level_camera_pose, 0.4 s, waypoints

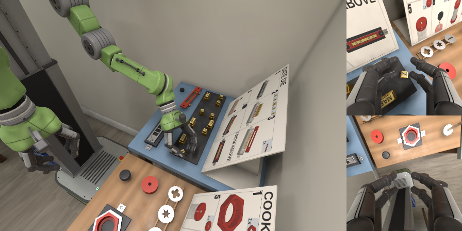R -274 374 214, 5 100 1, -65 4 -76, 30, tips 18 -23 147, 18 22 146, -18 22 146, -18 -23 147. L 51 515 319, 37 71 -60, -85 0 -52, 24, tips 18 20 147, 18 -20 147, -18 -20 147, -18 20 147. Base. Camera 566, 1 72 69, 100 -2 0
R432593303505600501435504424030t500500500i500500500m500500500r500500500 L513629330537571440415500448024t500500500i500500500m500500500r500500500 B500500500

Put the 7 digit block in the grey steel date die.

R431593303505600501435504424030i500501500m500501500 L513629330537571440415500448013t500494500i500506500m500505500r500495500
